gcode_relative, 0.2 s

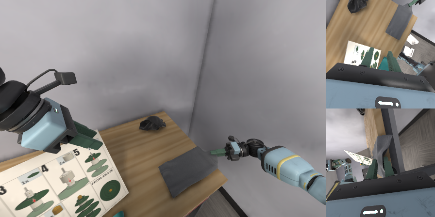R 512 -313 816, 12 95 -28, 12 -30 -95, 19. L 396 154 1130, 29 -37 -88, -79 -61 0, 39. Base. Head -6 34. Camera 190 -9 1356, 82 -8 -57, -10 -100 0

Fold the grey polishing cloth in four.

T1 G91 G1 X-0.1 Y1.4 Z-1.3 A0.0 B0.0 C0.0 S17.0
